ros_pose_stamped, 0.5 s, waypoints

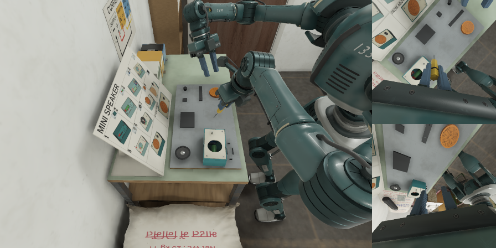R 457 -133 1021, -31 39 -87, -77 -64 -1, 37. L 420 37 1012, 23 -28 -93, -86 -51 -6, 16. Base. Camera 517 496 1489, 5 -62 -78, -100 -4 -3
right_pose: {position: {x: 0.4574, y: -0.1334, z: 1.0210}, orientation: {x: -0.875, y: 0.411, z: 0.231, w: 0.112}}
right_gripper: {position: 0.0366}
left_pose: {position: {x: 0.4204, y: 0.0368, z: 1.0119}, orientation: {x: 0.850, y: -0.492, z: 0.173, w: 0.065}}
left_gripper: {position: 0.0156}
base: {forward: 0.0000, left: 0.0000, turn_left: 0.000}

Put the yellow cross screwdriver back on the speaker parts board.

right_pose: {position: {x: 0.4583, y: -0.0922, z: 1.0240}, orientation: {x: -0.876, y: 0.410, z: 0.229, w: 0.113}}
left_pose: {position: {x: 0.4231, y: 0.0295, z: 1.0123}, orientation: {x: 0.962, y: -0.047, z: 0.182, w: 0.199}}
left_gripper: {position: 0.0000}
base: {forward: -0.0005, left: 0.0000, turn_left: 0.000}
